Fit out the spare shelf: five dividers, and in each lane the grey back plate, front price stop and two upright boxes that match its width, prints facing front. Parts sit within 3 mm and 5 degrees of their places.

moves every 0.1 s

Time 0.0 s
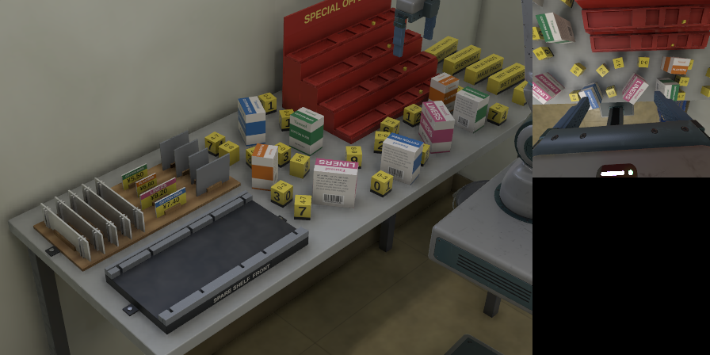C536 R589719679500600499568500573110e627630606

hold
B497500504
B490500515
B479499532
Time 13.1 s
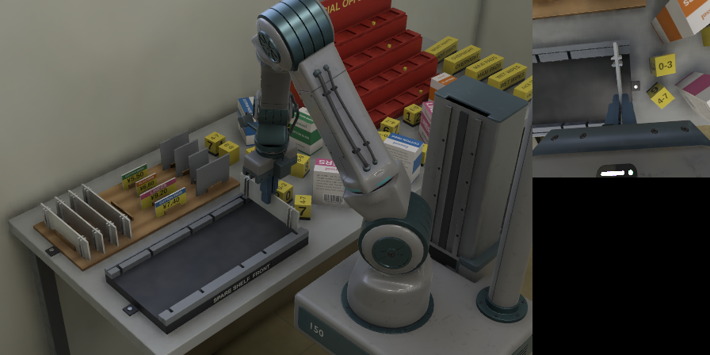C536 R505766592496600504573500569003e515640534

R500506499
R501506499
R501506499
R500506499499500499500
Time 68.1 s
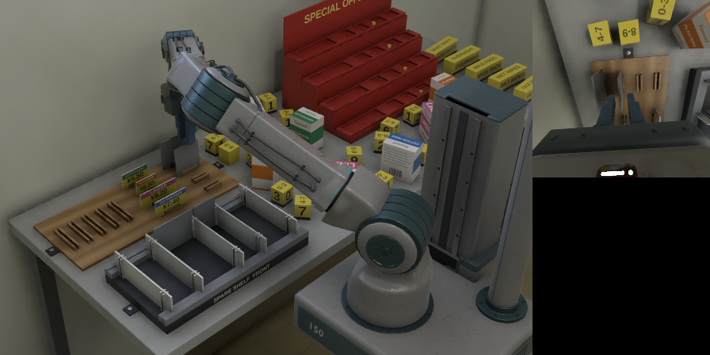C536 R459760642500600499569499428020e482685559

hold
R500500500
R500502500
R500507500
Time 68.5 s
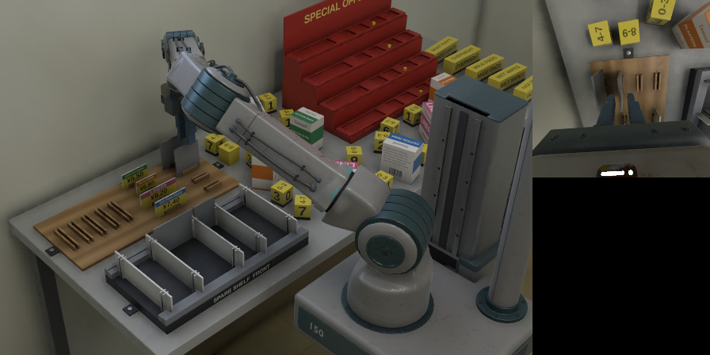C536 R459760642500600500569500428020e482685558

R500513500
R500519500
R500519500
R500516499
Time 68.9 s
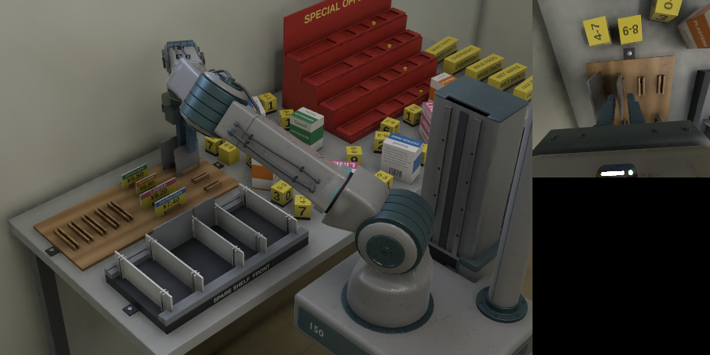C536 R459767642500600500569500428020e481688559

R500510500
hold
hold
hold
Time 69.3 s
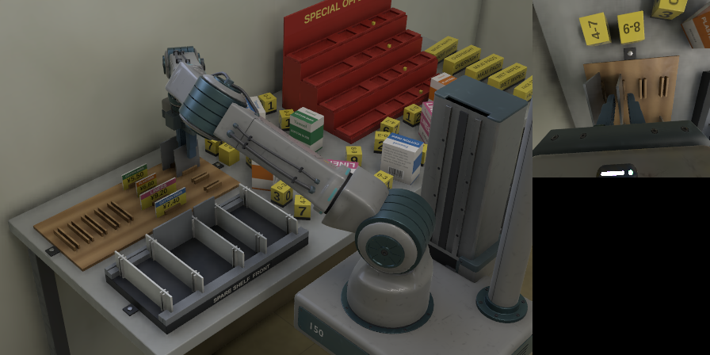C536 R459770642500600500569500428020e481689559

R500500499501500500480
hold
hold
hold
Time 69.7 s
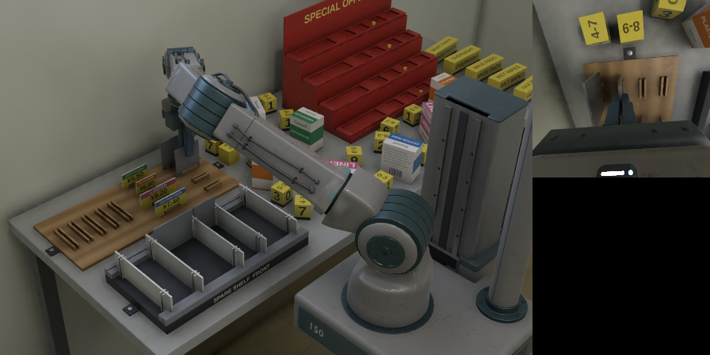C536 R459770641500600500569500428003e480689559

hold
hold
R500486500
R500472498
R498464487500500500500
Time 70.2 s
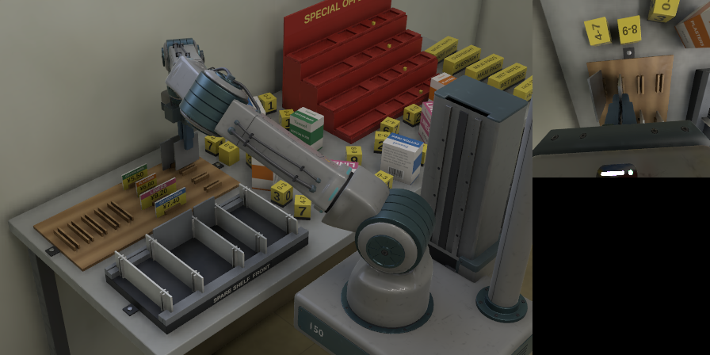C536 R459763641500600501569500428003e481686558

R495467474
R492470461e496475462
R491473453e496475455
R490477447e498475452
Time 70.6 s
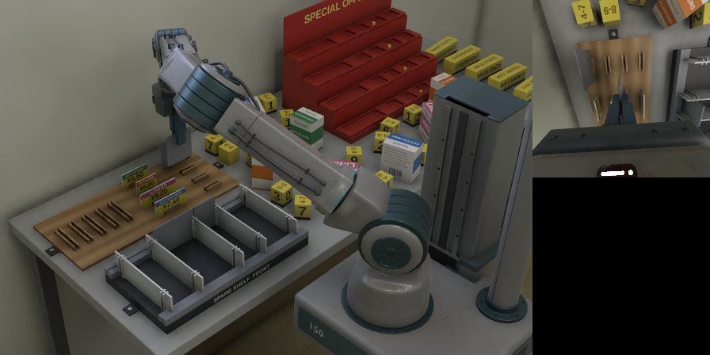C536 R455751625500600501569500428003e481676544

R489479446e501476452
R489482445
R489484445
R489486444
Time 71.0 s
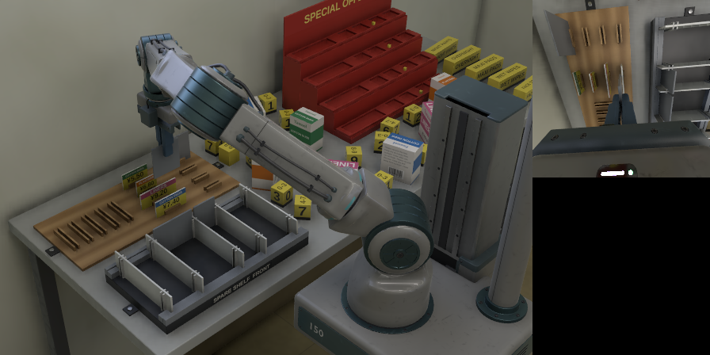C536 R451744602500600501569500428003e482666525

R489487444
R489489444e511487456
R489491444e512490457
R488493443e513492458
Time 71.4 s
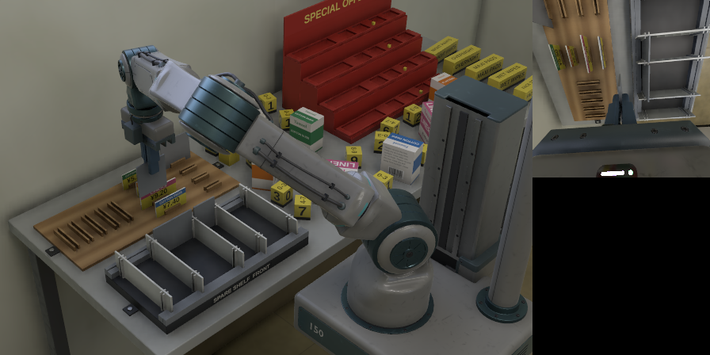C536 R447740580500600501569500428003e487660507

R488496443e514493460
R489500444e513495463
R490506449e512499467
R492514462e506503476
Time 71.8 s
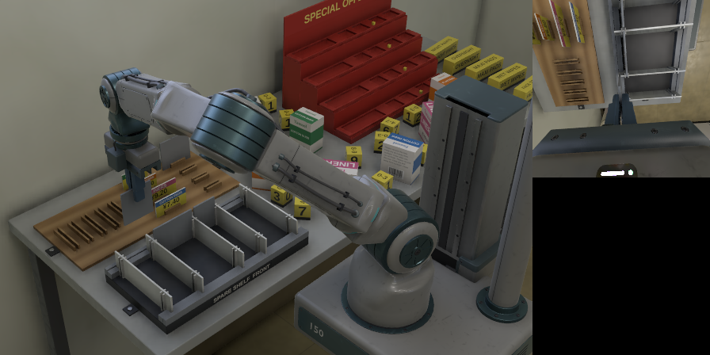C536 R442741558500600501569500428003e492658491

R495521476e500507485
R498526490e494508494
R499527497e492509498
R500517500e494506500
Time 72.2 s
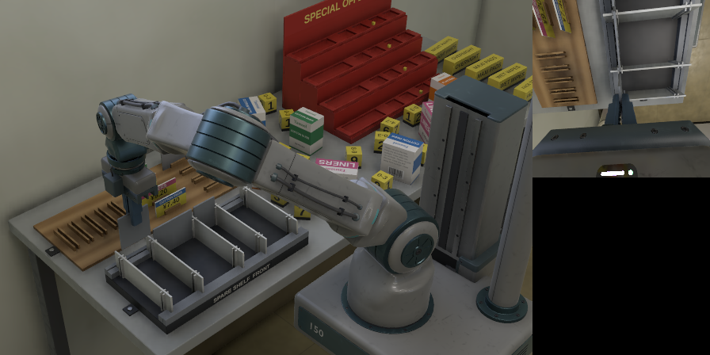C536 R442751554501600500569500428003e491661487

R500507500
hold
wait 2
R500501500
R500503500
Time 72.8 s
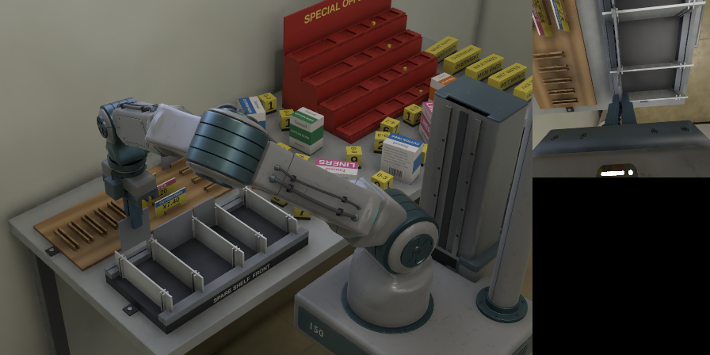C536 R442751554501600500569500428003e490662487

R500506501
R500508501
R500512500
R500517500
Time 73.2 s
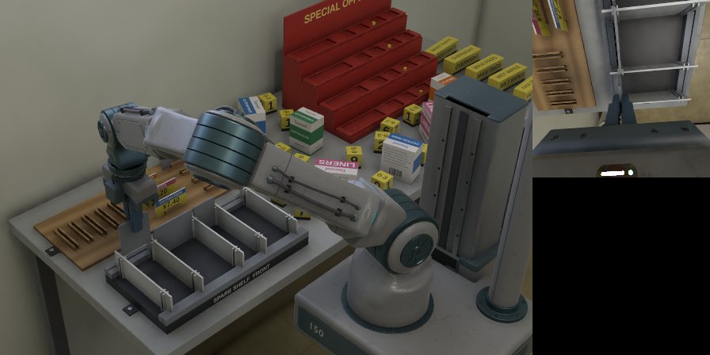C536 R442754554501600500569500428003e489663488

R500522500
R500523500
R500520500
R500516501
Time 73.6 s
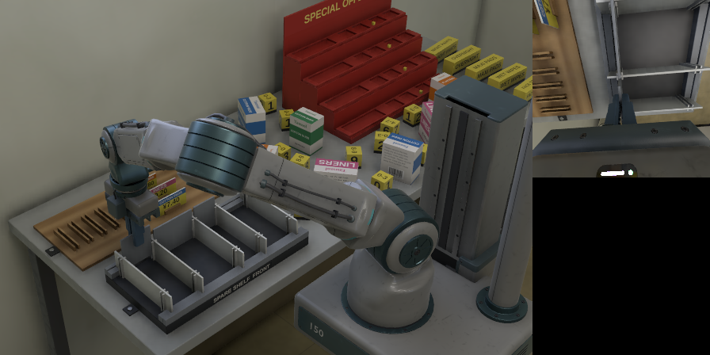C536 R442763554501600500569500428003e486667488

R500510500
R500505500
R500502500
hold
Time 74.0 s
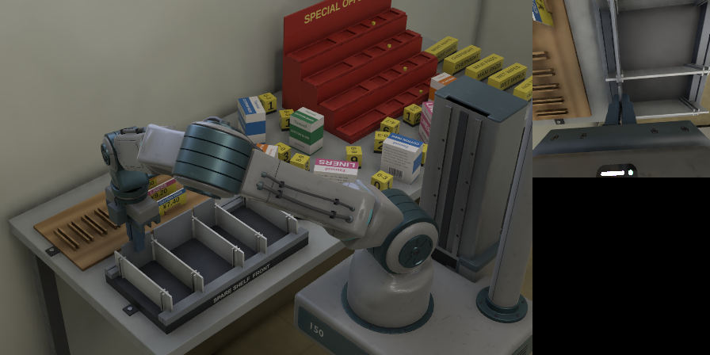C536 R442766554500600500569500428003e485668488

hold
R500500500500500500517
hold
hold
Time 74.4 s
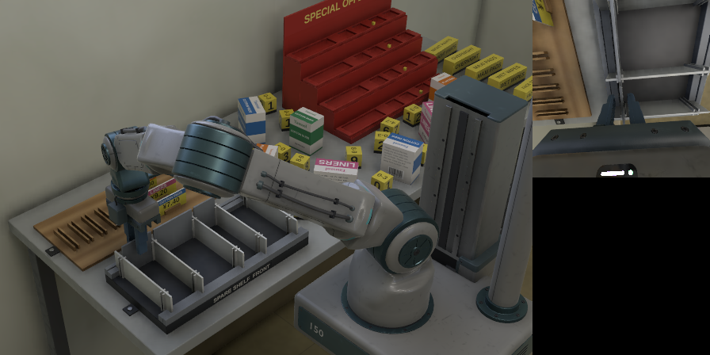C536 R442766554500600500569500428020e485668489

hold
hold
hold
R500486500
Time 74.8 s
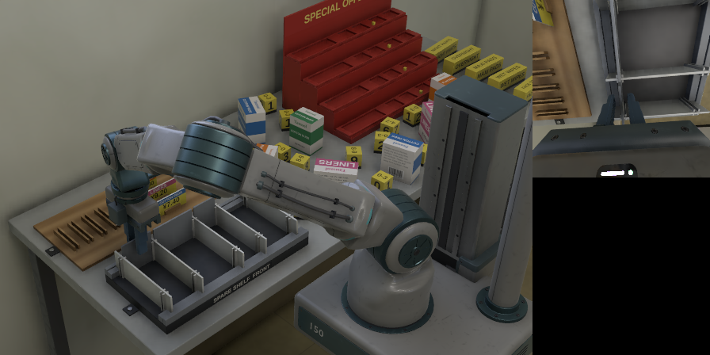C536 R442766554501600500569500428020e485668489

R500472501e509490497
R501465506e509488500
R502470513
R503476528
